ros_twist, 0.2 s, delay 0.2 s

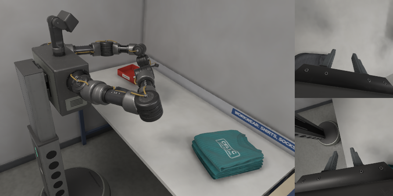R 330 -341 271, 1 34 -94, 100 -4 0, 39. L 663 -74 191, 25 -29 -92, -49 -86 14, 51. Base. Camera -344 -1213 1046, 55 64 -53, 78 -62 6

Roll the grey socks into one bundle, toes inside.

right_twist: {linear: {x: 0.000, y: 0.000, z: 0.000}, angular: {x: 0.00, y: 0.00, z: 0.00}}
right_gripper: {position: 0.039}
left_twist: {linear: {x: -0.049, y: 0.109, z: -0.092}, angular: {x: 0.31, y: 0.25, z: 0.06}}
left_gripper: {position: 0.051}
cmd_vel: {linear: {x: 0.000, y: 0.000}, angular: {z: 0.00}}
